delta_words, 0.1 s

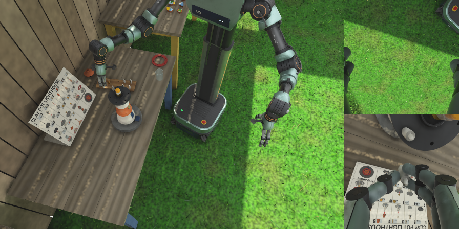R -396 1102 843, -11 98 -19, 20 -17 -97, 2, tips 0 -10 146, 12 9 147, -12 9 146. L 458 1106 540, -1 100 0, -3 0 100, 126, tips 0 79 143, 12 -78 144, -12 -78 144. Base. Camera 1444, 0 87 50, 100 0 0

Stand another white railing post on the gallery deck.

R right 25 up 13 near 39 ccw 3 close 2t500506498i500495498m500496499 L right 0t500501500i500500501m500500501 B500500500
